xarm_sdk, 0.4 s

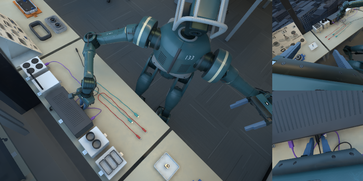R 498 -362 51, 30 -11 -95, -33 -94 0, 25. L 307 359 403, 57 -60 -56, -82 -45 -35, 110. Base. Camera 760 -4 1038, -46 -11 -88, -45 88 12
right.set_servo_cartesian([498.5, -362.2, 51.3, -180.0, -18.6, -19.5])
right.set_gripper_position(190)
left.set_servo_cartesian([306.6, 358.6, 403.2, -147.6, -48.5, -86.4])
left.set_gripper_position(850)
base.move(0.0, 0.0, 0.0)

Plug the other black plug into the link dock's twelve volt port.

right.set_servo_cartesian([439.4, -374.9, 96.5, -180.3, -18.4, -34.1])
left.set_servo_cartesian([306.3, 358.7, 403.2, -147.6, -48.5, -86.4])
